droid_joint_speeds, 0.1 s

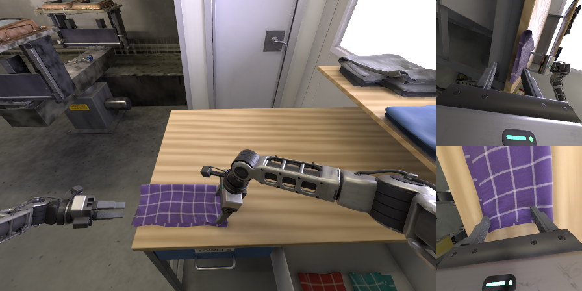R joints 55 22 -84 85 68 -64 -30, 422 -4 816, -1 32 -95, 100 2 0, 86. L joints 34 54 -73 49 -18 70 -44, 415 318 801, 24 -89 -39, 1 -40 91, 54. Torso joints 482. Base. Head 0 43. Camera 123 0 1360, 73 0 -68, 0 -100 0

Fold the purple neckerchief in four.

[0.00, 0.00, 0.00, 0.00, 0.00, 0.00, 0.00, 0.21, -0.01, 0.01, 0.00, 0.03, 0.00, 0.00, -0.03, 0.51, 0.000, 0.000, 0.000, 0.00, 0.00, 0.00]
